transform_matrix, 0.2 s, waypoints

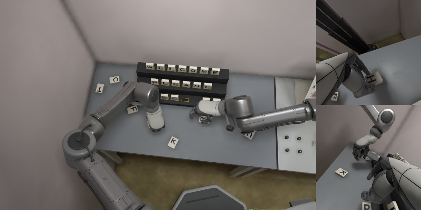R 522 7 950, -8 26 -96, 58 80 17, 22, tips 14 24 134, 17 78 135, 7 47 80, -11 43 72. L 560 199 918, 28 -2 -96, 95 13 27, 16, tips 15 -28 134, 16 -74 135, 7 -47 73, -11 -44 64. Base. Camera 198 185 2088, 35 -1 -94, -19 -98 -6
right matrix: -0.813 0.576 -0.080 0.522 0.542 0.800 0.256 0.007 0.212 0.165 -0.963 0.950; gripper: 0.022; thumb: 0.014 0.024 0.134; index: 0.017 0.078 0.135; middle: 0.007 0.047 0.080; ring: -0.011 0.043 0.072
left matrix: -0.119 0.954 0.276 0.560 0.991 0.131 -0.025 0.199 -0.060 0.271 -0.961 0.918; gripper: 0.016; thumb: 0.015 -0.028 0.134; index: 0.016 -0.074 0.135; middle: 0.007 -0.047 0.073; ring: -0.011 -0.044 0.064
base: 0.000 0.000 0.000

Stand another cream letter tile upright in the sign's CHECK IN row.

right matrix: -0.741 0.616 -0.268 0.516 0.536 0.782 0.317 0.066 0.405 0.091 -0.910 0.931; index: 0.016 0.077 0.135; middle: 0.006 0.047 0.080; ring: -0.011 0.043 0.071
left matrix: -0.288 0.854 0.434 0.595 0.890 0.406 -0.208 0.195 -0.354 0.326 -0.877 0.936; gripper: 0.001; thumb: 0.016 -0.044 0.130; index: 0.019 -0.059 0.131; middle: 0.007 -0.047 0.070; ring: -0.011 -0.045 0.062
